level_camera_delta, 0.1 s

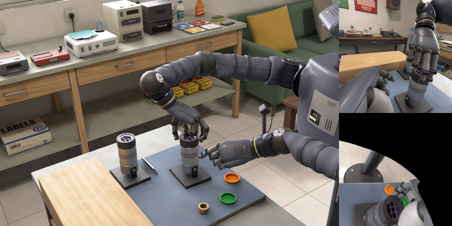R 34 646 1055, 1 100 -1, 99 -1 -15, 64, tips 15 7 124, 23 86 125, 7 86 125, -10 40 66, -21 39 60. L 114 668 977, -38 68 62, 92 19 35, 58, tips 15 3 124, 15 -97 126, 6 -44 74, -10 -41 66, -21 -39 60. Camera 814, -2 47 88, 100 5 0

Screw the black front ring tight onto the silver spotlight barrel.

R501501500500500500476t500512500i500488500m500488500r500500500l501500500 L500500500500500500501t500501500i500500500m500500500l500500500
